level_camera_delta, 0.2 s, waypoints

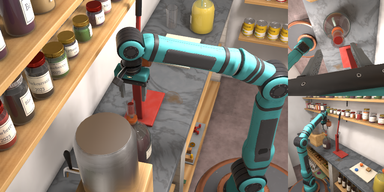R -71 934 964, 0 100 0, -96 0 29, 66. Base. Camera 1284, -3 70 72, 100 4 0

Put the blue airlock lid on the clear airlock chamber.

R607521609500518500500 B501501500
